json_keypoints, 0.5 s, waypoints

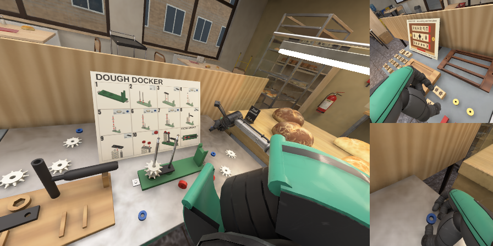R 293 -784 0, 43 -3 -90, -8 -100 0, 18, tips 17 24 107, 17 70 108, 6 43 74, -10 41 66, -21 40 59. L 548 203 282, 13 -23 -97, -87 -49 0, 17, tips 15 -25 124, 15 -70 126, 6 -43 74, -10 -40 66, -21 -39 59. Base. Head -59 25. Camera 172 -79 425, 33 -77 -54, -82 -52 24
{"right": {"points": [241.0, -780.3, 107.9, 294.2, -765.2, -0.3, 291.3, -802.7, -0.4], "thumb": [16.6, 24.0, 106.6], "index": [16.9, 69.6, 107.7], "middle": [6.4, 43.5, 73.8], "ring": [-9.6, 40.7, 65.9], "little": [-21.5, 39.6, 59.4]}, "left": {"points": [532.0, 230.3, 397.6, 531.6, 194.1, 281.8, 563.7, 212.3, 281.8], "thumb": [14.9, -24.6, 124.5], "index": [15.5, -69.7, 126.0], "middle": [6.4, -43.3, 73.7], "ring": [-9.9, -40.0, 65.8], "little": [-21.4, -38.7, 59.3]}, "base": [0.0, 0.0, 0.000], "head": [-1.025, 0.437]}

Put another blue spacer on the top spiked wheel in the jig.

{"right": {"points": [240.9, -780.3, 108.0, 293.7, -770.3, -0.2, 291.6, -797.6, -0.2], "thumb": [17.5, 29.8, 106.2], "index": [17.7, 60.5, 107.8], "middle": [6.4, 43.5, 74.7], "ring": [-9.6, 39.7, 65.9], "little": [-21.2, 39.5, 58.7]}, "left": {"points": [532.5, 230.1, 397.2, 532.1, 193.9, 281.4, 564.1, 212.0, 281.4], "thumb": [14.9, -23.9, 124.4], "index": [15.4, -69.5, 126.0], "middle": [6.4, -43.4, 73.9], "ring": [-9.9, -40.0, 65.2], "little": [-21.2, -38.6, 59.2]}, "base": [0.0, 0.0, 0.001]}
